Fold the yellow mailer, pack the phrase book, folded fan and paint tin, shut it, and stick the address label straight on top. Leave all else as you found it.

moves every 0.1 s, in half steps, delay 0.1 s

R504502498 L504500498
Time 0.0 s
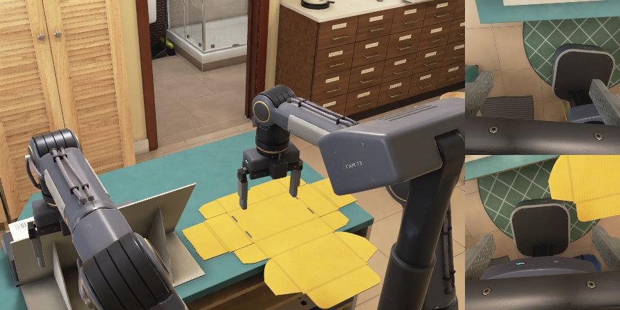C533 R525675485500600500592500540110e581618430 L431674438500600500592500540110e473621372

B500498500
B502492501
B503485502
B505477504
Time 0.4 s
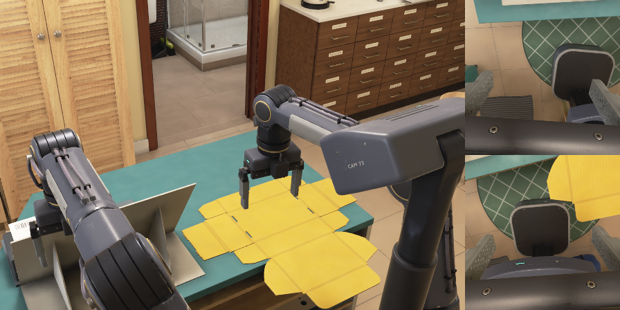C533 R527675487501600500592500540110e584618432 L434674440500600500591500540110e476621374

B506470505
B508464505
B509457506
B510451507
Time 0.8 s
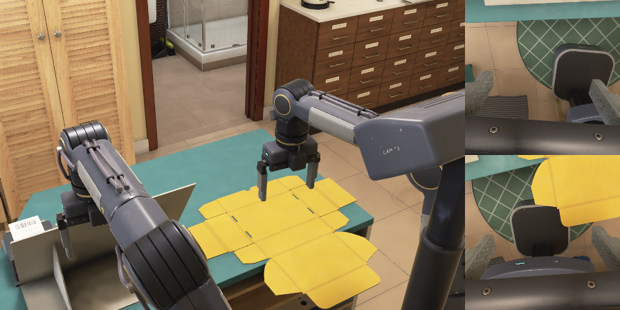C533 R538675496500600500591500542110e596618442 L446674447500600500591500542110e489621382

B511446508
B512443508
B514437510
B514434510
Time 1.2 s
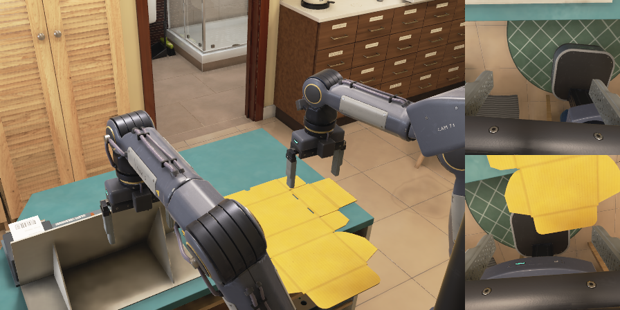C533 R554675508501600500590500544110e610618454 L463674457500600500590500544110e505621391

B514434509
B515431510
B515431510
B514432510
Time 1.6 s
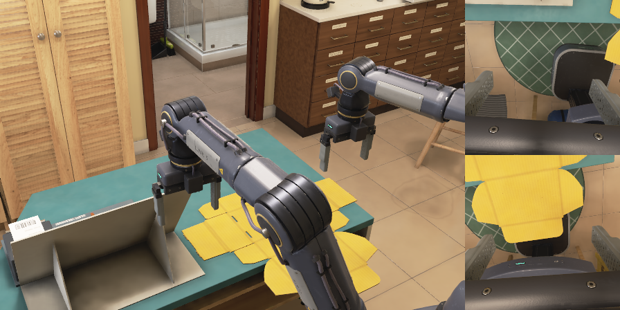C533 R575675526500600500589500546110e632618473 L485674473500600500588500547110e529621408

B514434510
L500502496 B514435510
B513438509
B512442508
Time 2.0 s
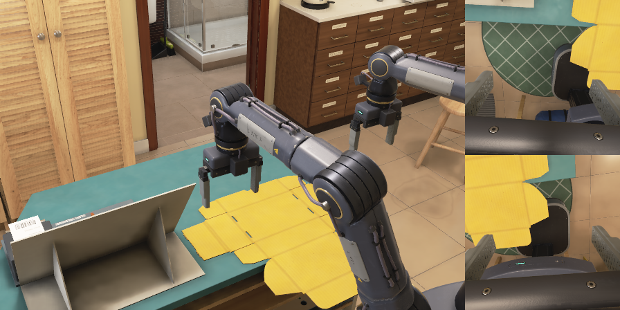C533 R597675546500600500587500549110e658618498 L509674490500600500587500550110e557621428

B511446508
B510452507
B509458506
B508466505
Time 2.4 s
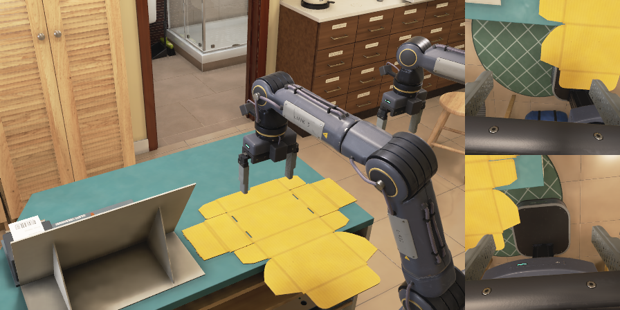C533 R612675560500600500586500551110e670619514 L525674502500600500586500552110e572622444

B506471505
B504477504
B503486502
B502493501
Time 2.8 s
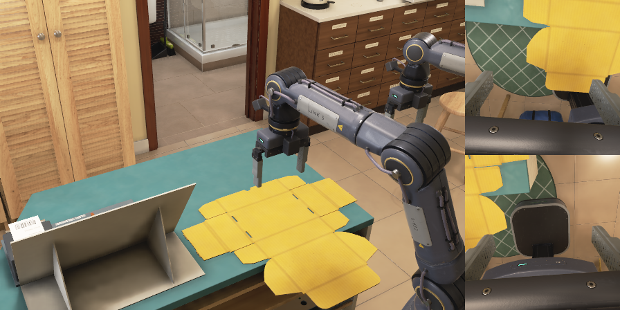C533 R619675566500600500585500552110e676619520 L533674506500600500585500552110e579622449

B500497503
B500496508
B501491515
B501485522
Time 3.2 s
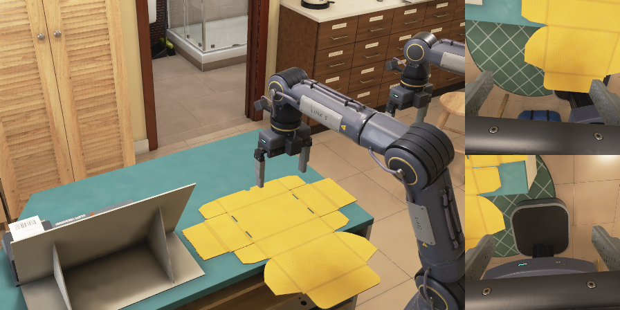C533 R619675566500600500584500554110e678619522 L533674506500600500584500554110e582622450

B501480528
B502476535
B502471541
B503466546
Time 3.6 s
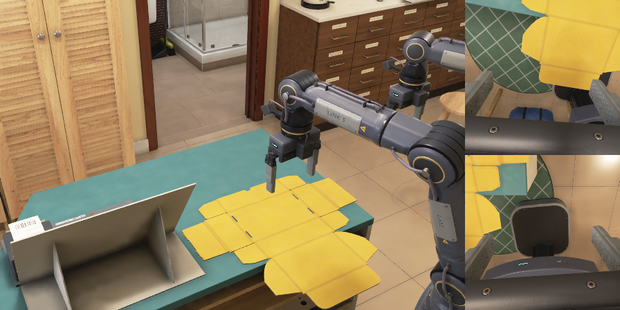C533 R618675569500600499579500561110e681619527 L539674501500600499579500561110e591622447

B503461550
B503455556
R499500498 B503452561
B504449565
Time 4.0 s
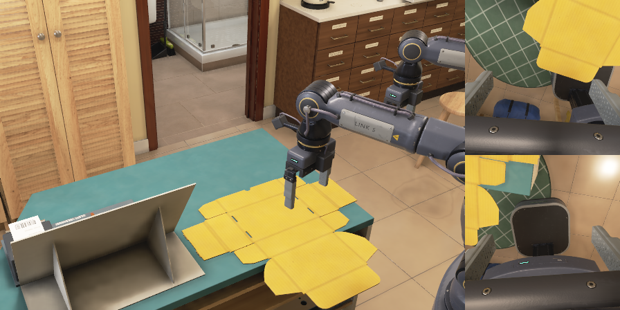C533 R615675570500600500568500573110e684619538 L548674489500600500568500574110e609622445

B504447569
B504445573
B505442576
B507439579
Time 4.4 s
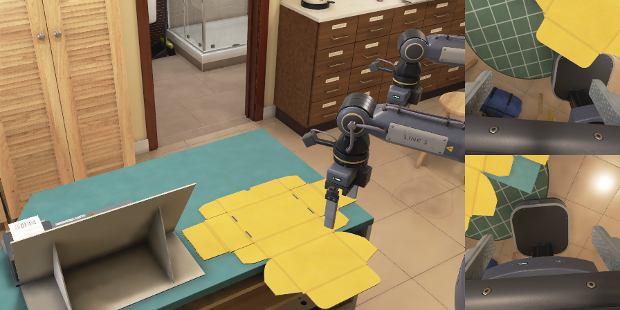C533 R613675571500600500548500588110e686619561 L567674476500600500548500588110e637622451

B507438581
B507438582
B507438584
B507437585
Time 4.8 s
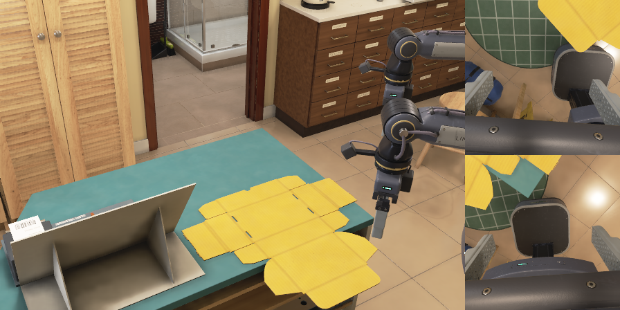C533 R609675572500600500528500596110e683619576 L586674470500600500527500596110e656622459

B506438583
B506438582
B506440579
B506441578
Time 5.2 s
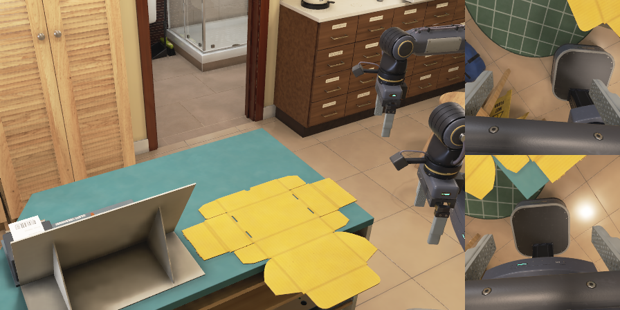C533 R605675573500600500502500600110e676619595 L609674468500600500502500600110e680622475

B506443575
B507446573
B506448570
B504450566
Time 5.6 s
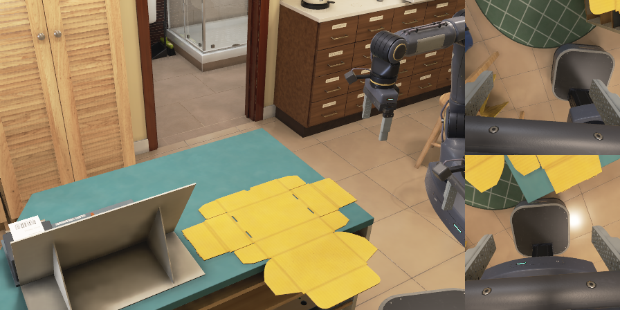C533 R600676570500600501479499598110e666619612 L627676469501600501479500598110e698622495

B503454561
B503457557
B502461552
B502465547
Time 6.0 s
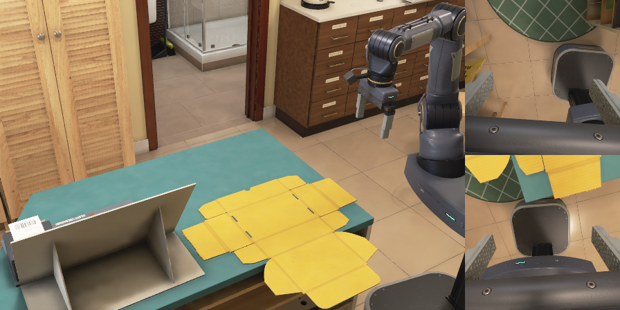C533 R598675570500600500461500592110e655618624 L643675476500600500461500592110e709621515

B502469541
B501474534
B501479527
B501483522
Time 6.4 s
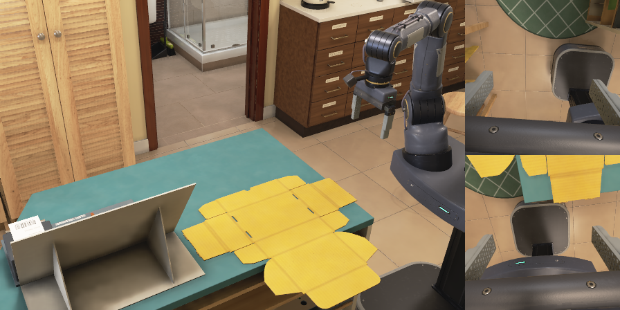C533 R597675569500600500450500587110e644618631 L654675482500600500450500586110e715621531

B501489515
B500494509
B500497502
B500494500
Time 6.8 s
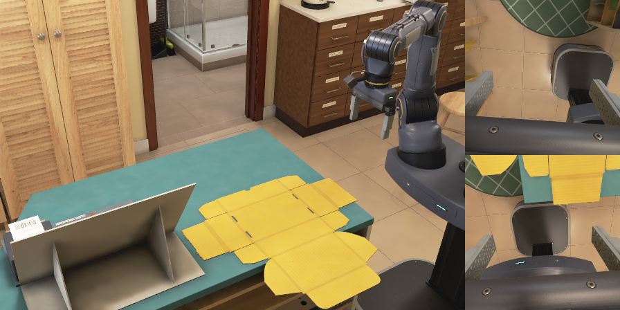C533 R596675569500600500447500585110e642618632 L656675483500600500447500585110e715621534

B500487500
B500480500
B500473499
B500466500
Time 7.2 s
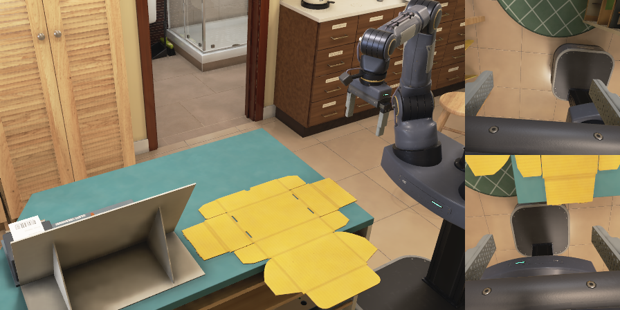C533 R593675574500600500447500585110e639618637 L652675488500600500447500585110e713621538

B500460500
B500454500
B500449500
B500444500
